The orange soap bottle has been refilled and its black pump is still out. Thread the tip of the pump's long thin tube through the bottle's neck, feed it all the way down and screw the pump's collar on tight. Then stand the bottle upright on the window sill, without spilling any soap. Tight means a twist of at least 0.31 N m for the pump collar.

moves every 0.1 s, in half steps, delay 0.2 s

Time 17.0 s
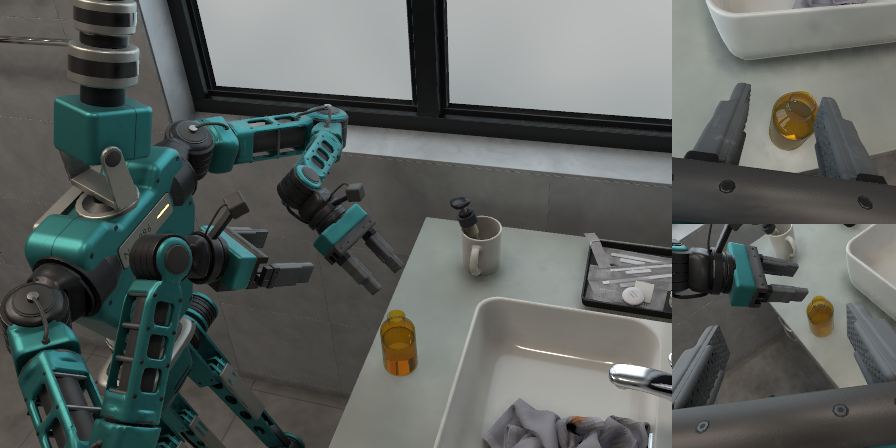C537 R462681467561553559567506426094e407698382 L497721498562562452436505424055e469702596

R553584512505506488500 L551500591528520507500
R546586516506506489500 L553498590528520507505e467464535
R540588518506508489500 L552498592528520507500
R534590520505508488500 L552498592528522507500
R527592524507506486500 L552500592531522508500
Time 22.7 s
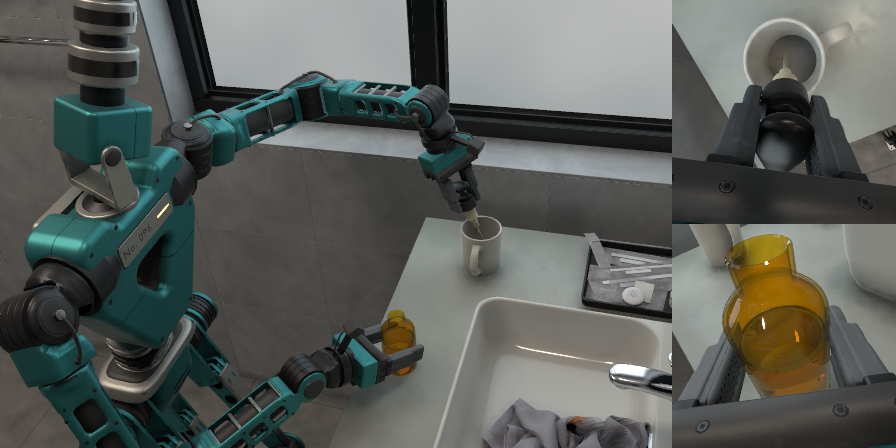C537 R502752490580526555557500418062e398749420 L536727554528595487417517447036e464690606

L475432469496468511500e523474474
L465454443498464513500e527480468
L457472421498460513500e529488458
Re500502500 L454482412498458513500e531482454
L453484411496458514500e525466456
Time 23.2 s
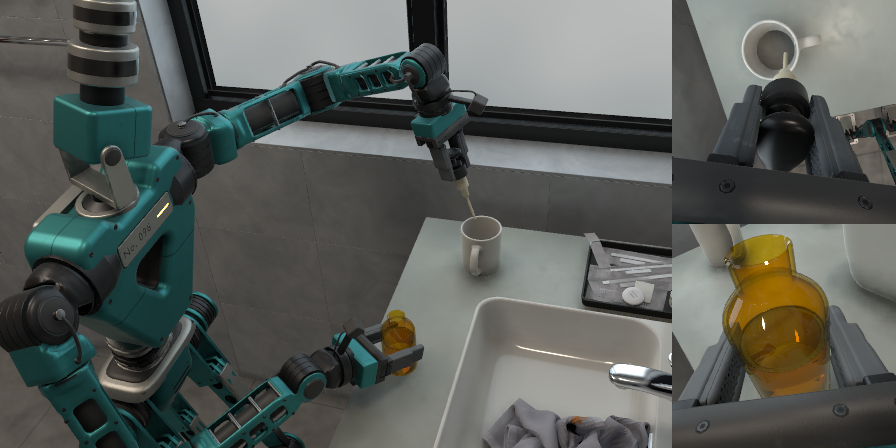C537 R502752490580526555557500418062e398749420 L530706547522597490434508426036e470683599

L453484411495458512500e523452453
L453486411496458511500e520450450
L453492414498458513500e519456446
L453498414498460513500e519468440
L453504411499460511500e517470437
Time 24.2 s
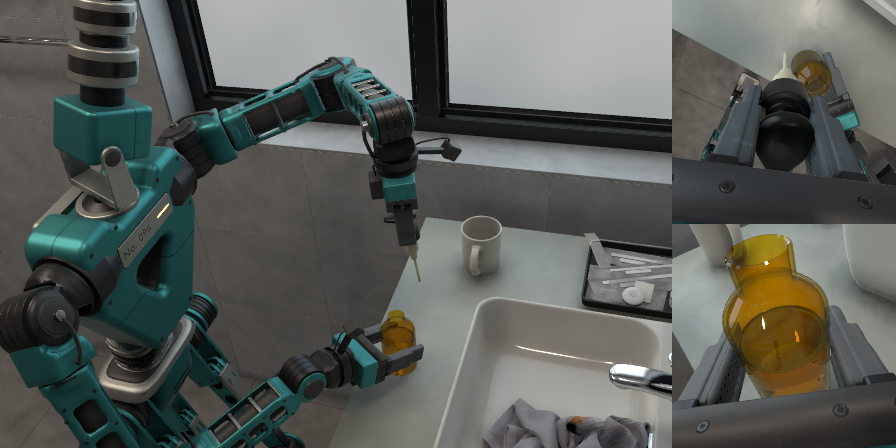C537 R502752490580526555557500418062e398749420 L504702499504600499504499400036e482666568

L486502475500488503500
hold
hold
hold
L499508499498490504500
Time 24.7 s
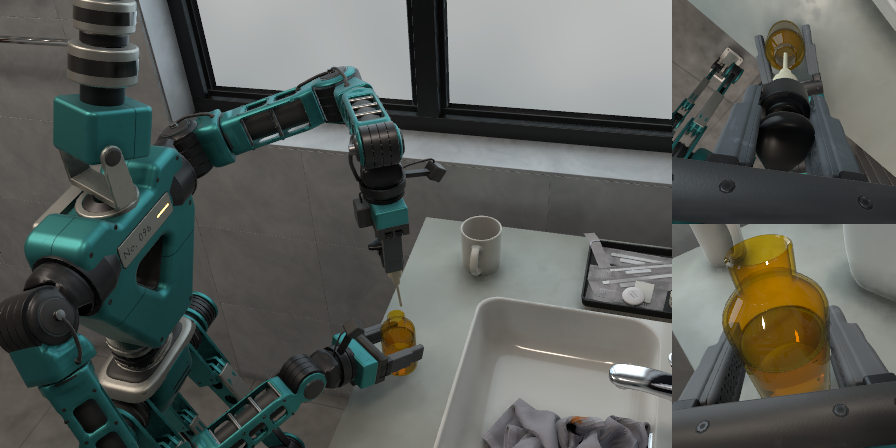C537 R502752490580526555557500418062e398749420 L498703487500600500521500402036e483665557

L496518496498478507500
L496530496498464507500
L496536496497452505500
L497538497497442503500
L501540499499436501500
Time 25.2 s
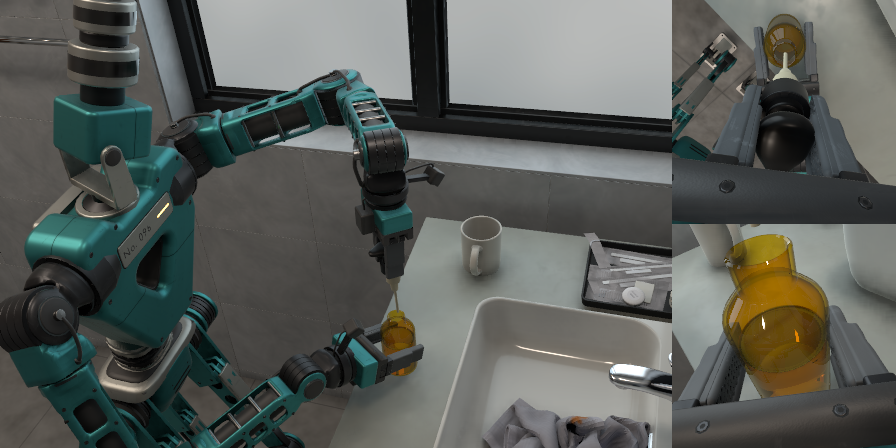C537 R502752490580526555557500418062e398749420 L497707486496600498536500407036e483667558

L503540497500434500500
L501538499500434500500
L501538499500434500500
L503538500499438501500
L503532500500450500500
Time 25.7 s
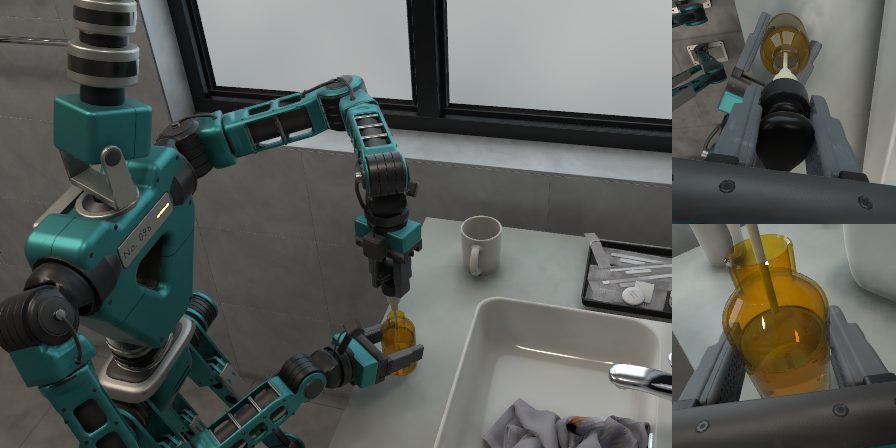C537 R502752490580526555557500418062e398749420 L497718486497600495582499443036e484671560

L501522499500462500500
L500510497500480500500
L500502500500494500500
hold
hold
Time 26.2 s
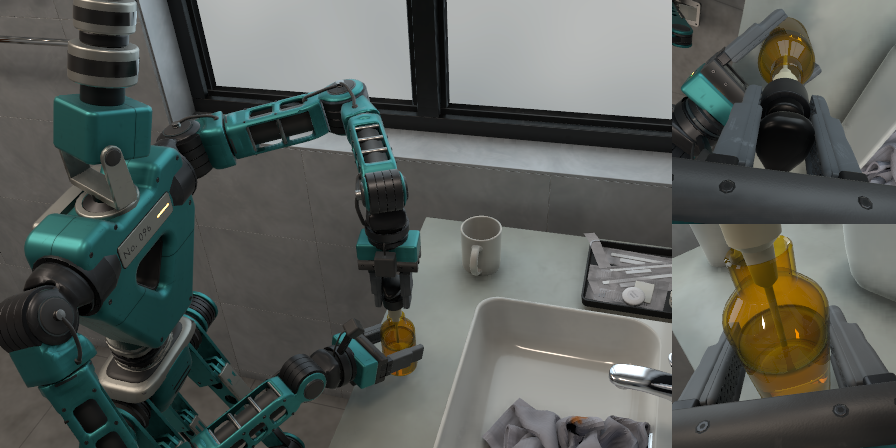C537 R502752490580526555557500418062e398749420 L497725486499600494598499481036e484673561

L503502500
L504504502
L501506501
L500508500
L500512500
L500514500
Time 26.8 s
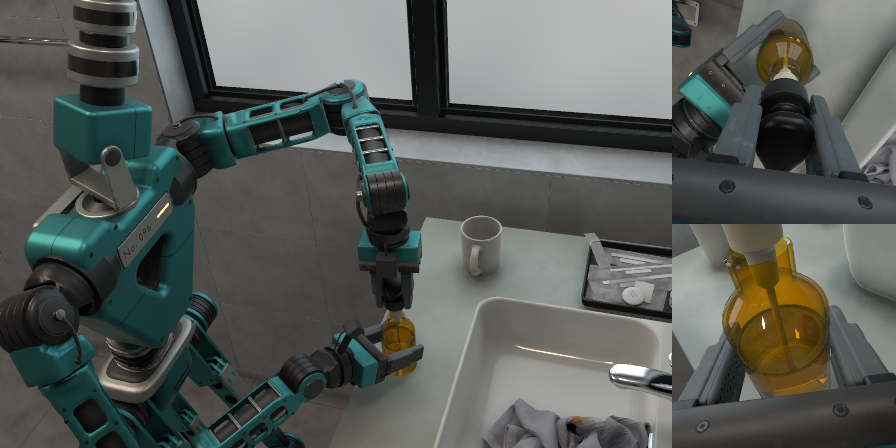C537 R502752490580526555557500418062e398749420 L498725486499600494598499481036e484674561

hold
hold
hold
L500508500
L500518500
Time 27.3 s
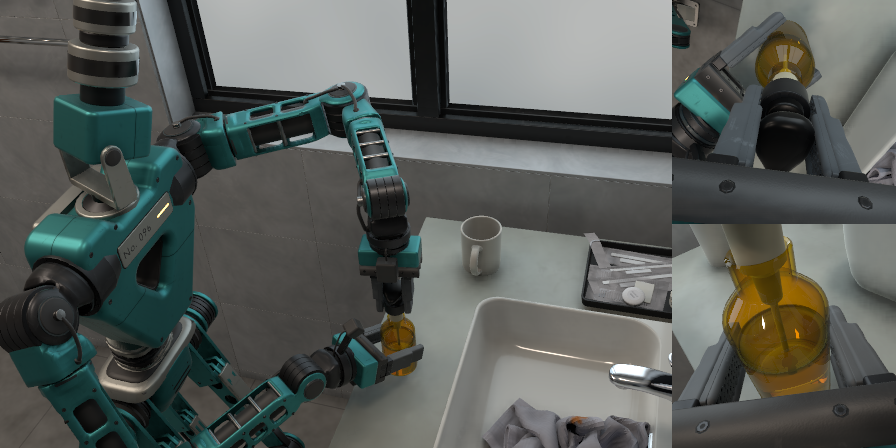C537 R502752490580526555557500418062e398749420 L498728486499600494598499481036e484675561

L500526500
L500526500
L500526500
L500522500
L501526499
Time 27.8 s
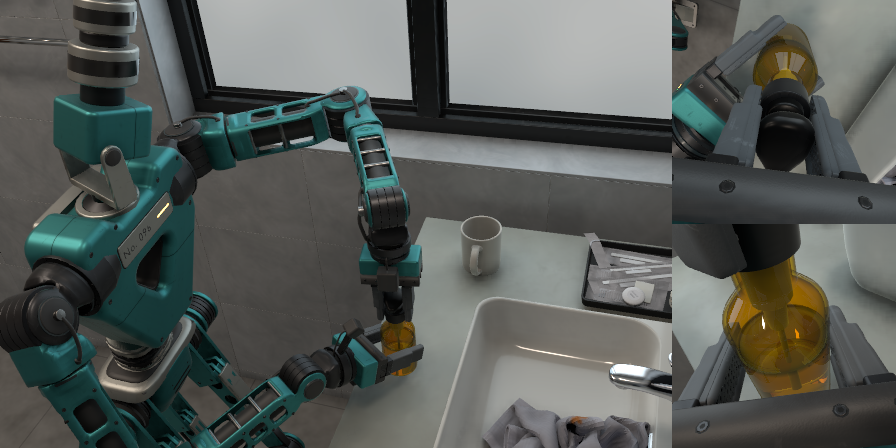C537 R502752490580526555557500418062e398749420 L498733486500600494598499481036e484677561

L503530500500504503500
R499502501501498501500 L501528501500522503500
R500502503501492501500 L501524504501548501500e500506503
R498502504500486500500 L501520507501578501500
R498502504500482500500 L501512504501600499500
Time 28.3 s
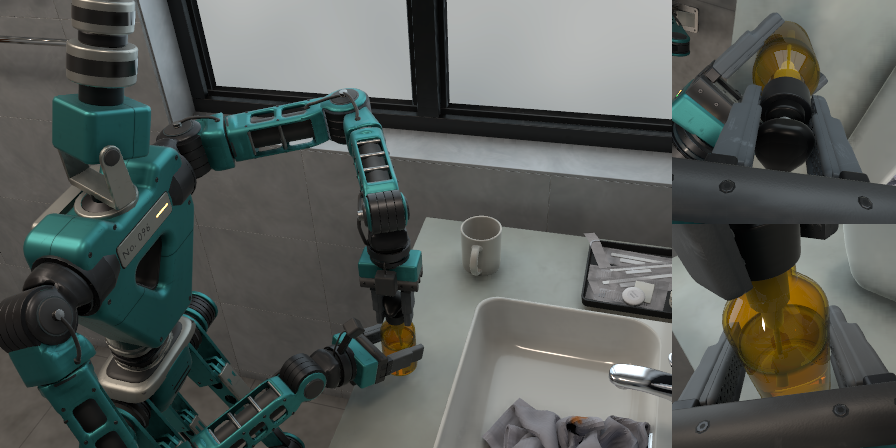C537 R502752491579526555557500418062e398749420 L497735485499600494595499470036e484678561

R498500504500482500500 L501506504500610497500
R496502504499482499500 L501506504501612499500
R495500507499482499500 L504506504501612499500
R495500510500480500500e551426455 L505506503500612497500
R492498521500478500500e571396456 L507508505499610499500
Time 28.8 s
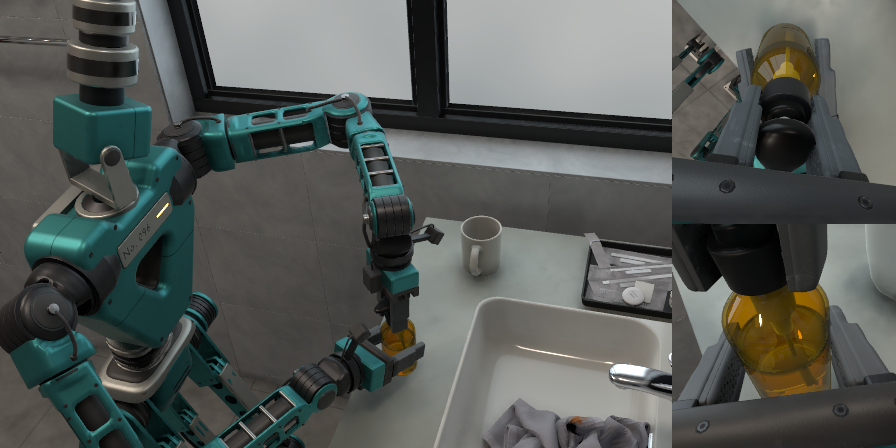C537 R502752491570525567569500428063e405739409 L496736486494600498531500405036e485680560

R493500514500482500500 L507508502499608499500
R495500515500484500500e586360491 L507508499497608497500
R497502508497482500500e587352517 L507508496497608497500
R499502501496482498500e566384530 L507508496496608498500
R499502501496482498500 L507508496496610498500
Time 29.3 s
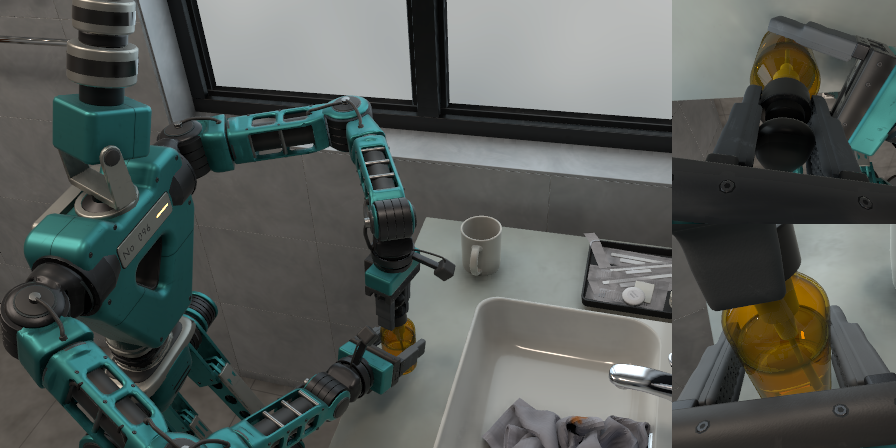C537 R501752492560525576579502438063e423710399 L497736488494600505436500424036e485680558

R498502504497482500500 L507508496497612500500
R497502505499480499500 L506508498499614499500
R500502506499480499500 L506508495497614500500
R500500506500482500500e516482524 L506508495499612501500e500496500
R500500506500482500500 L505508493499612501500
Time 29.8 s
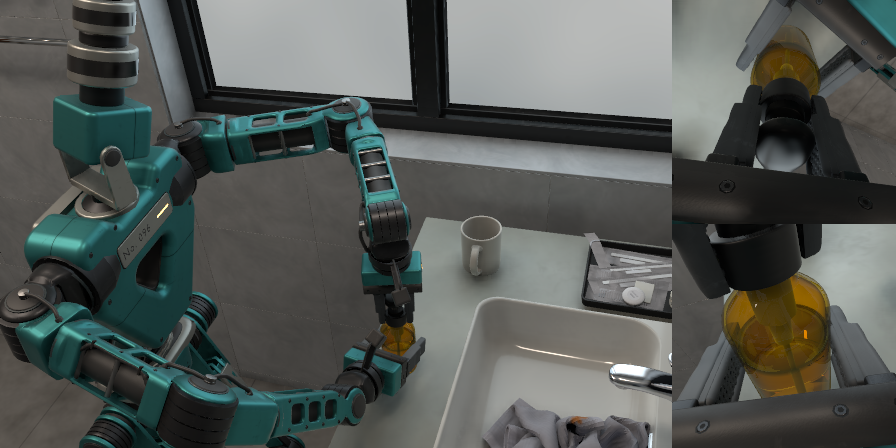C537 R500752491546526585588500452063e434690406 L498736488501600506401500517036e485680557

R498500507500482500500e510498518 L502508493497612500500
R498500507500482500500 L500508494499612501500
R498500507500482500500 L499510496499614501500
R498500507500484500500e510504518 L498510494499612501500
R500500506500488500500 L496510496500612503500
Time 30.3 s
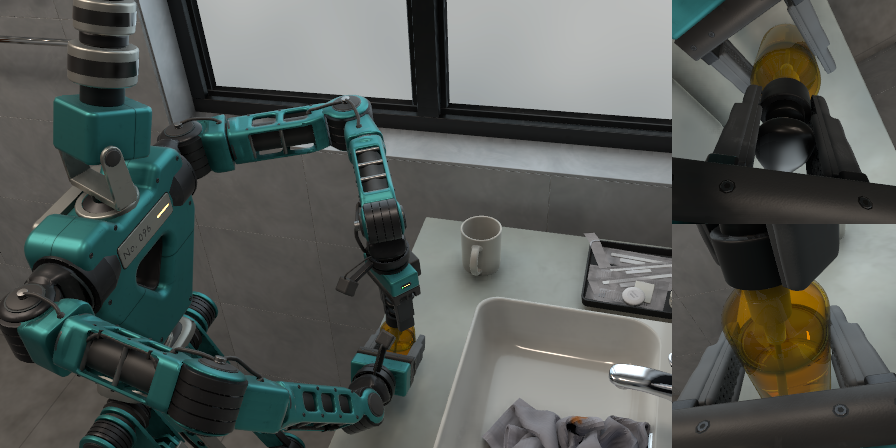C537 R499752492532526591594500466063e437688411 L499736487506600503465499594036e485680558

L496510496503614503500e500500506
L495510497500612503500
L496510498500596503500
L494510500501578501500
L496510501501560501500
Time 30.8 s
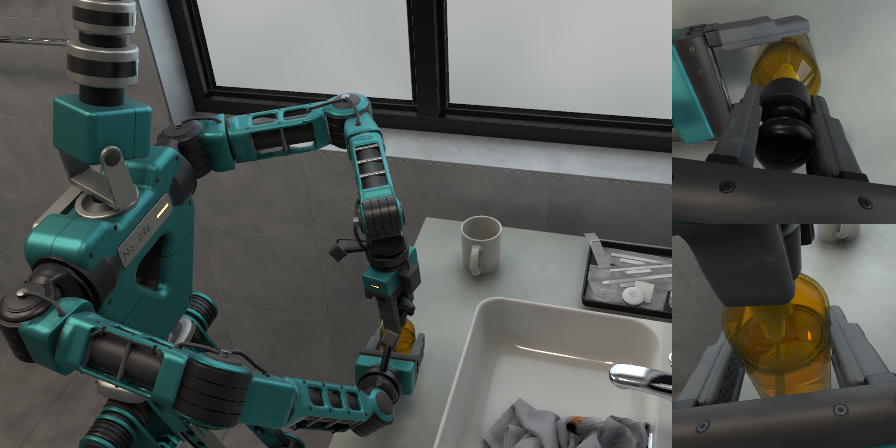C537 R499752492526526593596500473063e438688414 L499736486506600496562500579036e485680561

L497510503501546501500
L497510503503536503500
L497510503503530503500
R500500503500498500500 L499510501501520501500
hold
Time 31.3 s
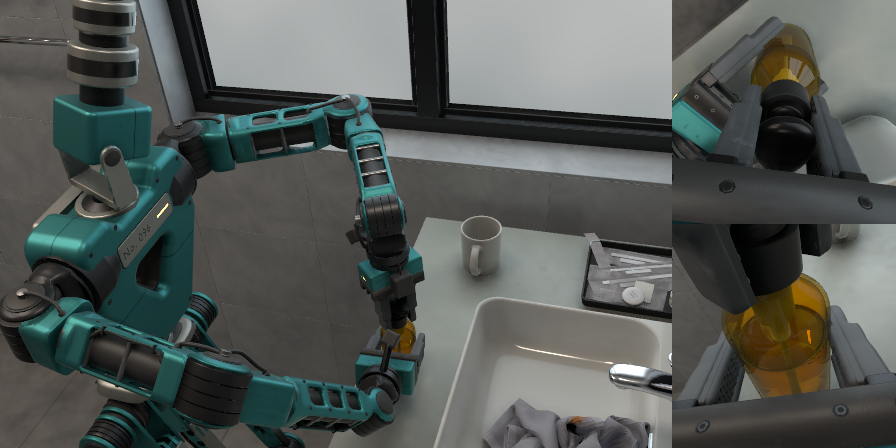C537 R499752492526526593596500473063e438687414 L498736486503600494591499542036e485681561

hold
R500500503 L499504501
L499500501
L500496500
L500494500
hold
